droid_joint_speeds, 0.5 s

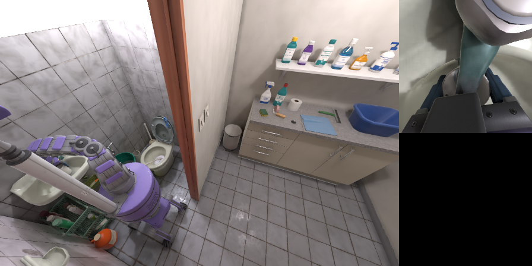R joints 26 22 -25 10 11 19 38, 703 59 799, 19 -8 -98, -35 -94 1, 74. Torso joints 20. Base. Camera -596 153 1785, 26 -64 -73, -94 -35 -3

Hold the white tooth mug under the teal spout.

[0.00, 0.00, 0.00, 0.00, 0.00, 0.00, 0.00, 0.24, 0.000, 0.000, 0.000, 0.000]
